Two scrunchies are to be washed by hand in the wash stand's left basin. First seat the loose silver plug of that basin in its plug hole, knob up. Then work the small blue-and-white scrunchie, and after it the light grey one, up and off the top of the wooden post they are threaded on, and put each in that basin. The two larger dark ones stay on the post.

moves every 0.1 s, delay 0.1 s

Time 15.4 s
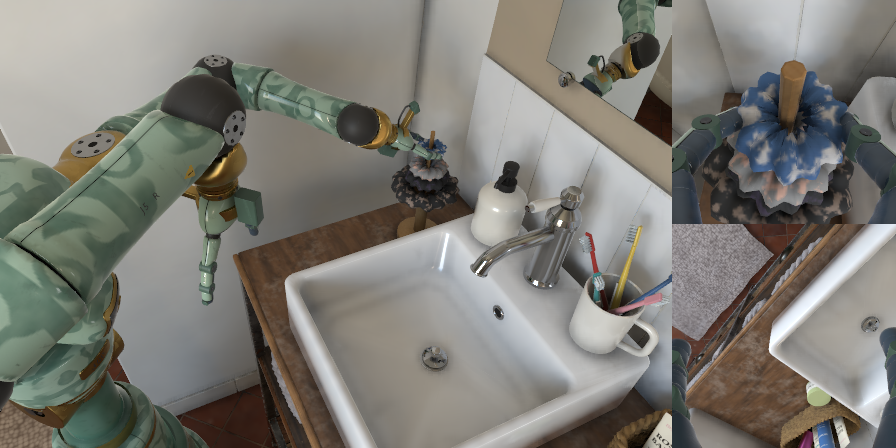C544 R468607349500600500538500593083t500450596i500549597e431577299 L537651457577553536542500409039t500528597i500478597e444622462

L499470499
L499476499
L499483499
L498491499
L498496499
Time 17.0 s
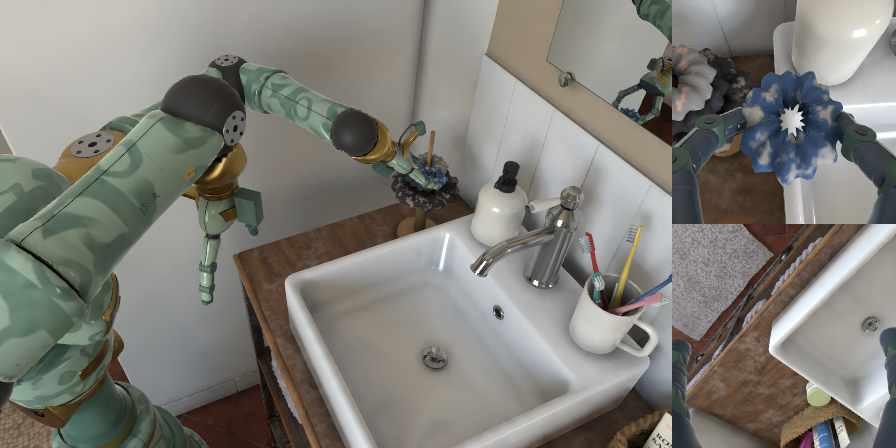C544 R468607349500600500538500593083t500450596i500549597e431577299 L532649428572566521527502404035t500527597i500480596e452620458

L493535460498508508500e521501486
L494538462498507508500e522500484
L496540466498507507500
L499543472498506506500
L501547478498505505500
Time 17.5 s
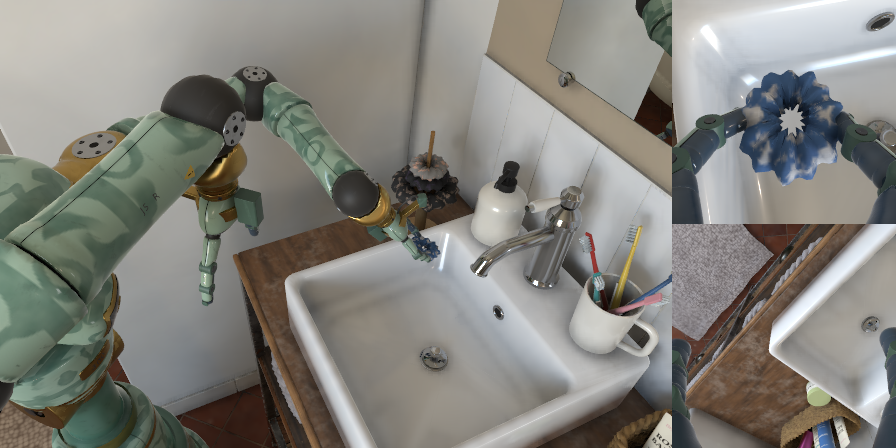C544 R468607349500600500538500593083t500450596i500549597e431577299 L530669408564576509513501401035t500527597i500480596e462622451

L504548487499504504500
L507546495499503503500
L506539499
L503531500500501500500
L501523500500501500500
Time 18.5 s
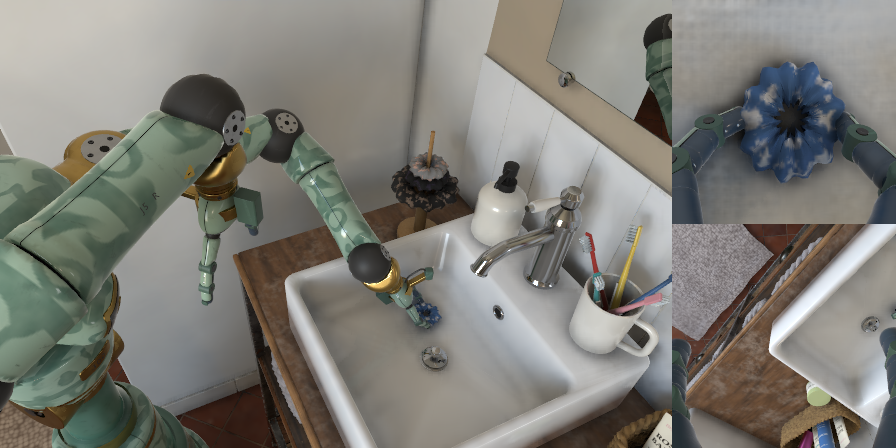C544 R468607349500600500538500593083t500450596i500549597e431577299 L533702402559581503506500400037t500528597i500479597e471633439

Lt500513500i500483500
L498499499t500509500i500486500
Lt500504500
hold
hold
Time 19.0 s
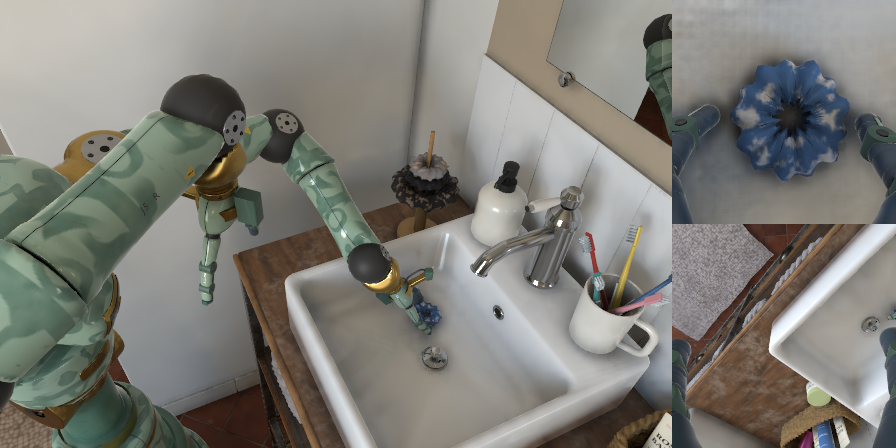C544 R468607349500600500538500593083t500450596i500549597e431577299 L533702402559581503506500400063t500539597i500465597e471633439

L499499500
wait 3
L498487500t500509500i500489500
L498474500501499499500t500510499
L497461502501498497500t500508499e496483509
L497452504501496496500
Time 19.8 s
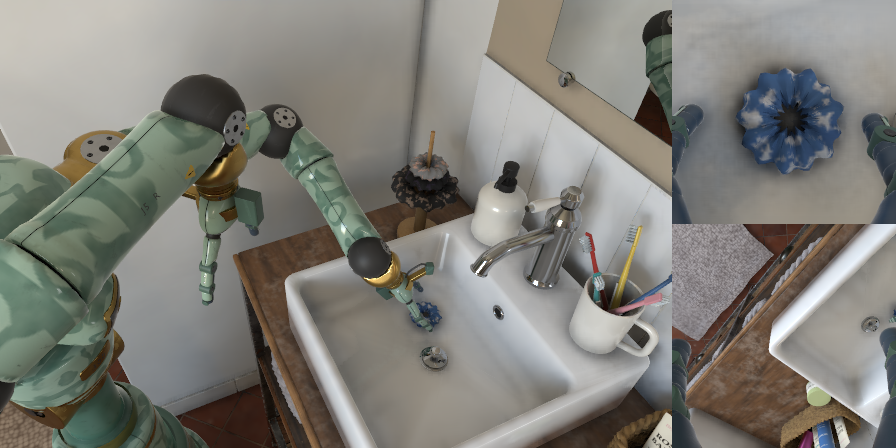C544 R468607349500600500538500593083t500450596i500549597e431577299 L533699402559581503506500400073t500542597i500458597e470631441

L496447506501495495500
L495446508502494495500
L493447514502494494500
L491451523502493493500
L489460533502492492500
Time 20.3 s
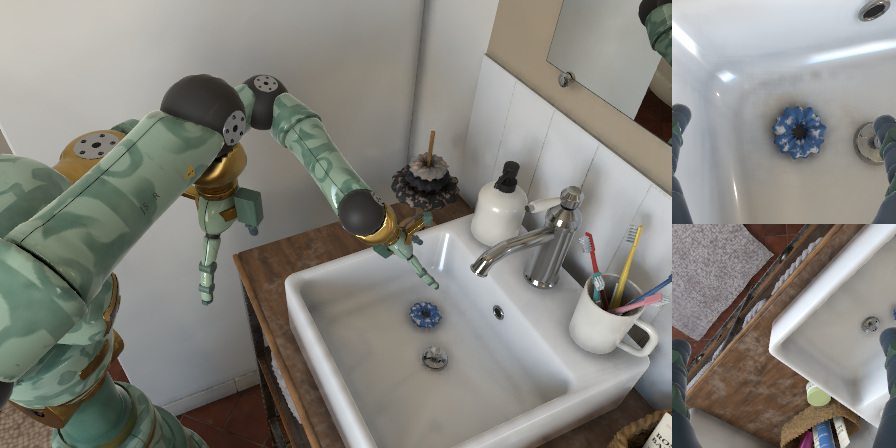C544 R468607349500600500538500593083t500450596i500549597e431577299 L531670406566575511515501401083t500547596i500452597e464622449

L487469542502492491500
L485478547503492492500
L485485550503492492500
L486490552502492492500
L488493551502492492500
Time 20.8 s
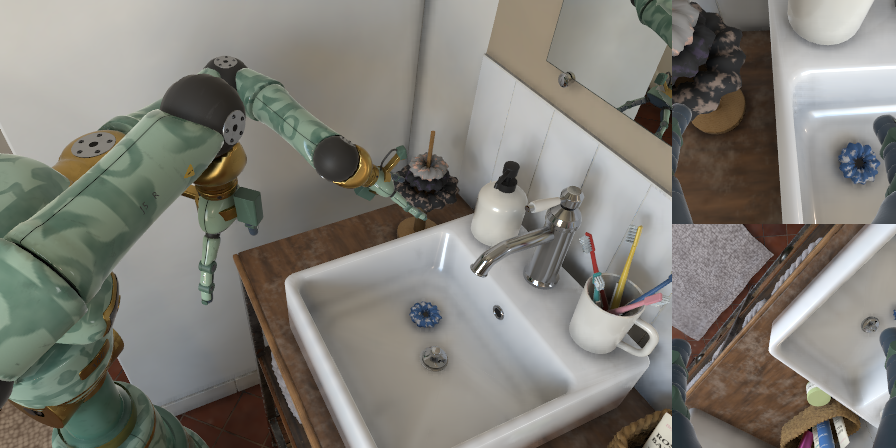C544 R468607349500600500538500593083t500450596i500549597e431577299 L525655429573564524530502405083t500547596i500452597e447621461

L498501546502493493500e478504507
L509508539502494494500e493504501
L514510526501496495500e504503498
L513508514501497497500
R498500499 L506505505
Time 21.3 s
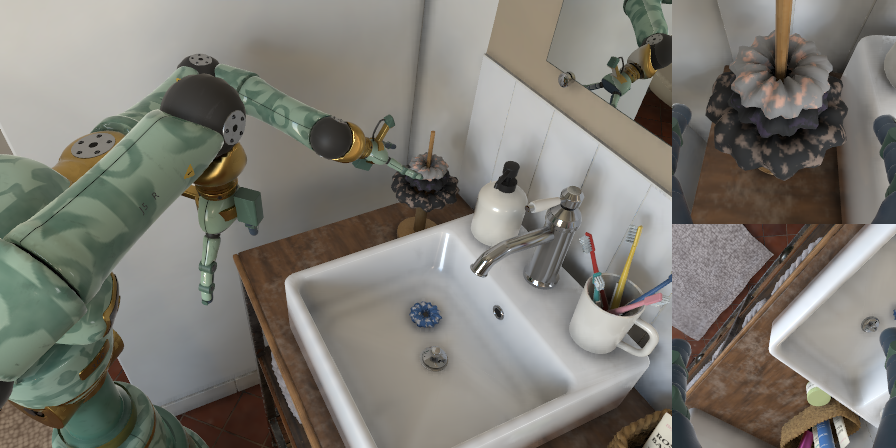C544 R468607349500600500538500593083t500450596i500549597e431577299 L527656452577554535541500409083t500547596i500452597e438623465

hold
hold
L499498499
L500499499t500498500i500502500
L504503501t500493502i500508503
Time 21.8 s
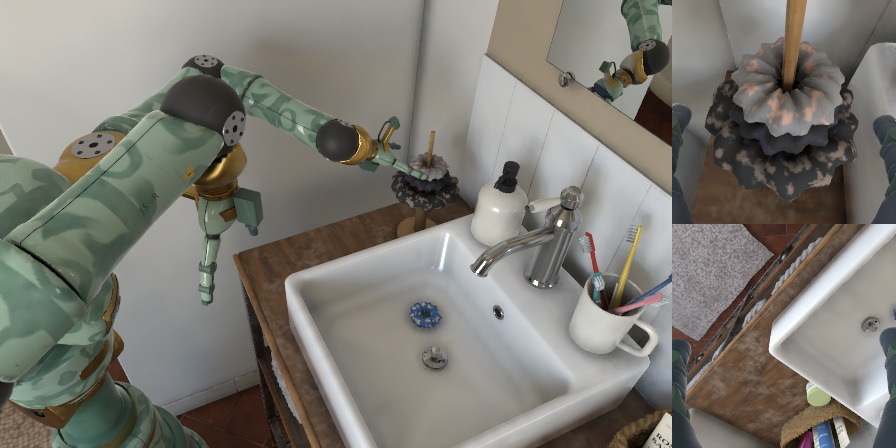C544 R468607349500600500538500593083t500450596i500549597e431577299 L529658453577553536542500409083t500547596i500452597e439623464

L509506504t500498500i500502500
L513508506t500496501i500506501
L514510506t500492501i500512501
L511509506t500502500i500498499
L508505504t500504499
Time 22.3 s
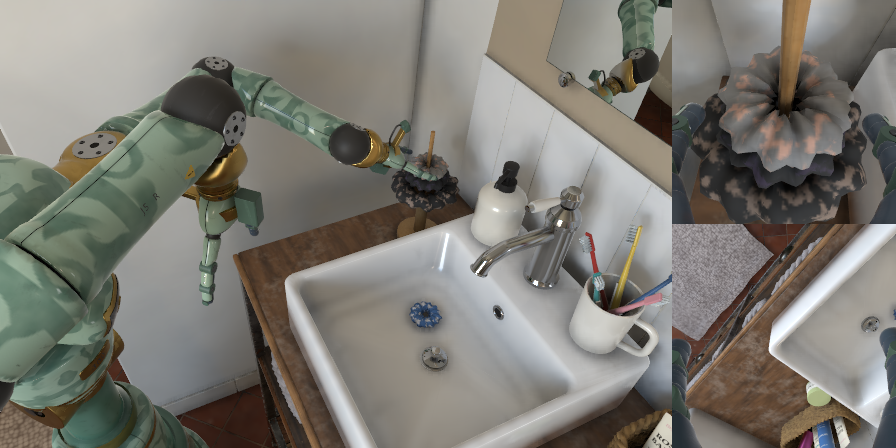C544 R468607349500600500538500593083t500450596i500549597e431577299 L535662456577553536542500409070t500541597i500460598e444623462

L504502502
L500500500
hold
Lt500495500i500505500
Lt500486500i500511500
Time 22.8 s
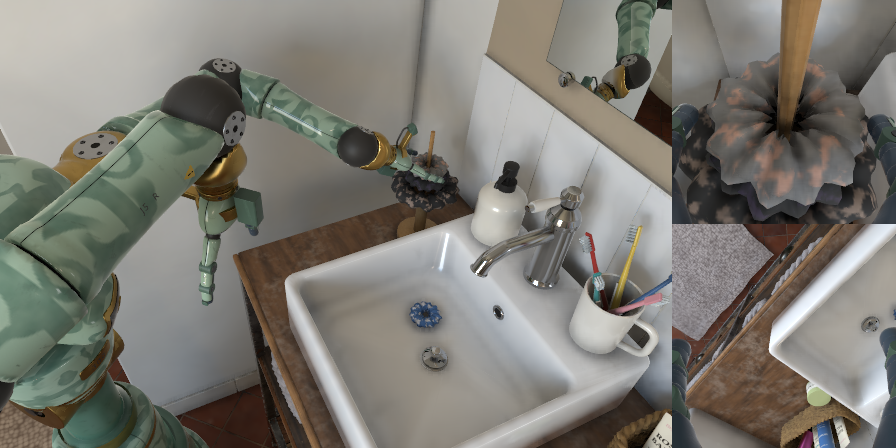C544 R468607349500600500538500593083t500450596i500549597e431577299 L537664457577553536542500409078t500545596i500456597e446623461

Lt500488500i500511500
Lt500491500i500511500
Lt500496500i500511500
Lt500505500i500504500
Lt500499501i500510500
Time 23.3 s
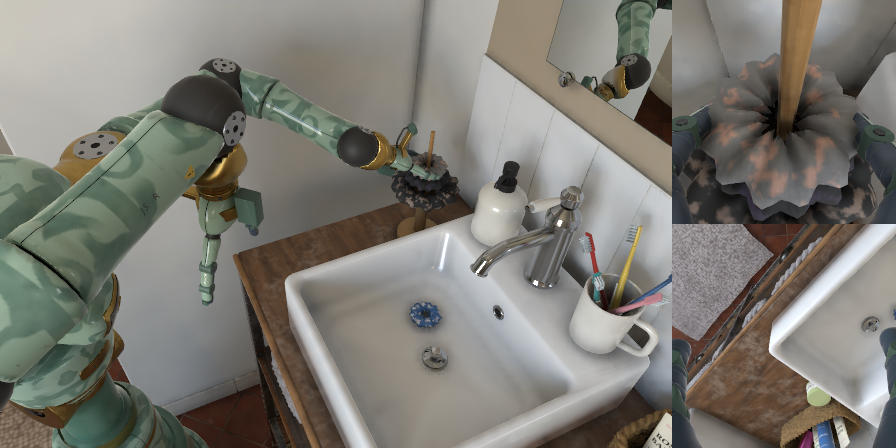C544 R468607349500600500538500593083t500450596i500549597e431577299 L537664457577553536542500409056t500533597i500467597e446623461

Lt500495501i500510500
L499497499t500491501i500512499
L499488499t500488499i500512499
L498477499i500513499
L498468500t500491499
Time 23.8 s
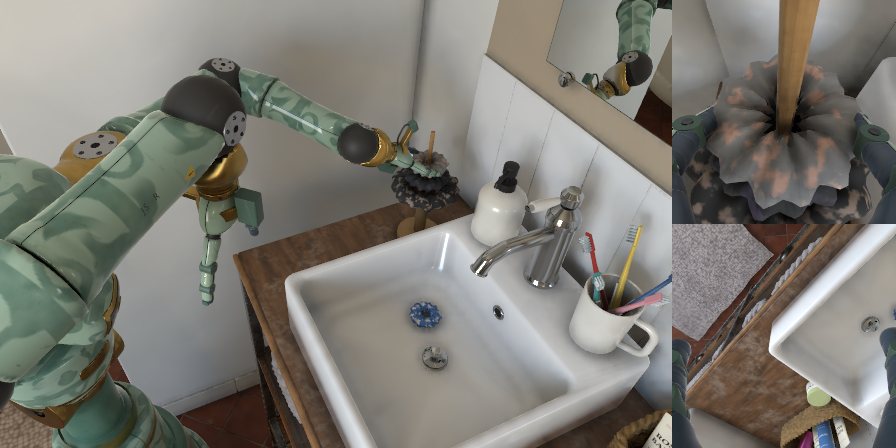C544 R468607349500600500538500593083t500450596i500549597e431577299 L537661457577553536542501409053t500533597i500469597e446623461

L498463499i500514498
L499462499
L499463500
L498470500
L498478499
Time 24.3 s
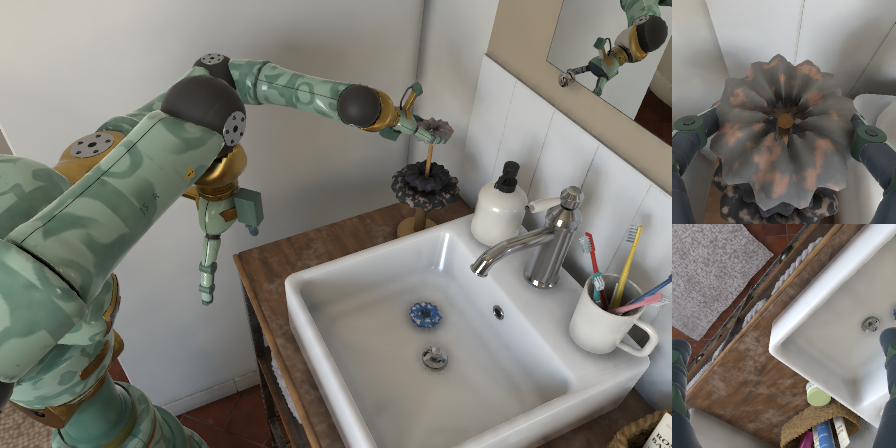C544 R468607349500600500538500593083t500450596i500549597e431577299 L537642457577553536542500409050t500531597i500470597e444621462

L498488499
L499495499
Lt500491499i500514498
hold
L498499498500501500500
L494499489499502502500
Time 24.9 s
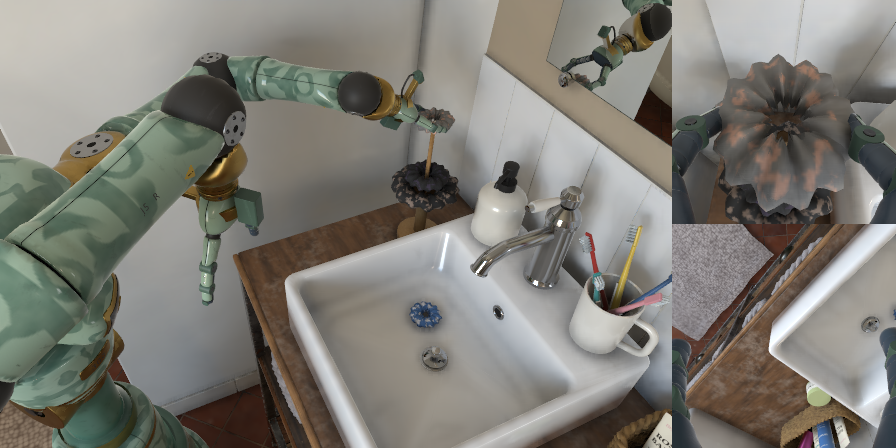C544 R468607349500600500538500593083t500450596i500549597e431577299 L537638457577553536542500409047t500530596i500471596e444621462

L490499478499504504500
L486501466499507506500
L483505458498508508500
L481511454498509509500
L481516453498509509500
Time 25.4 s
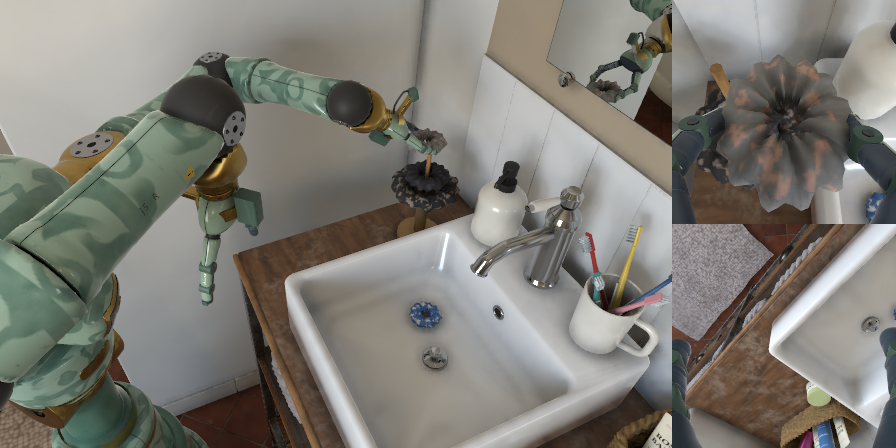C544 R468607349500600500538500593083t500450596i500549597e431577299 L531640441574562526532502405046t500529596i500473596e445621462

L481521454498509509500
L482525455498508508500t500490499i500514498
L483527456498508508500
L483528457498508508500e518499491
L483528457499508508500e520498488
